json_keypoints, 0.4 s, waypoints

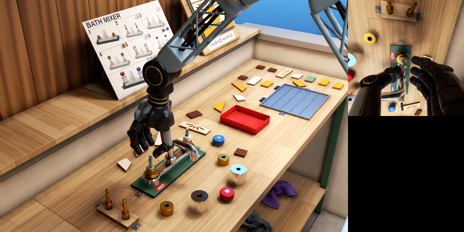R 757 38 150, 20 0 -98, 98 -2 20, 22, tips 0 -24 176, 30 21 178, 0 22 178, -30 22 178. Camera 111 793 820, 52 -70 -49, -81 -59 -2
{"arm": {"points": [732.9, 38.4, 267.3, 736.2, 38.5, 145.5, 777.1, 37.8, 153.8], "thumb": [0.0, -23.5, 175.8], "index": [30.3, 21.4, 177.7], "middle": [0.0, 21.5, 177.9], "ring": [-30.3, 21.7, 178.4]}}

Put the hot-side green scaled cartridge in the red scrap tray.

{"arm": {"points": [733.1, 38.5, 228.6, 737.3, 38.6, 107.0, 776.4, 38.0, 115.0], "thumb": [0.0, -21.5, 175.8], "index": [30.3, 20.5, 177.7], "middle": [0.0, 21.5, 178.4], "ring": [-30.3, 18.7, 177.4]}}
